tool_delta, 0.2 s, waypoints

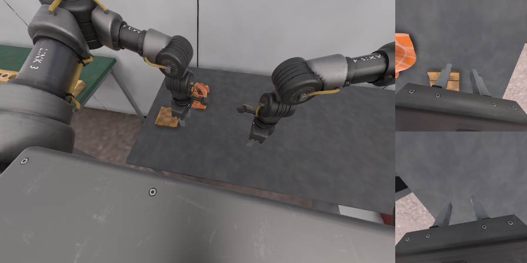R 222 492 251, 0 100 0, 38 0 92, 45. L -56 492 348, 0 100 0, -38 0 -92, 44. Base. Head 12 60. Camera 1402, 0 87 50, 100 0 0

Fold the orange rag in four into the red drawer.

R499500500 L500501500500500500500 B501500515
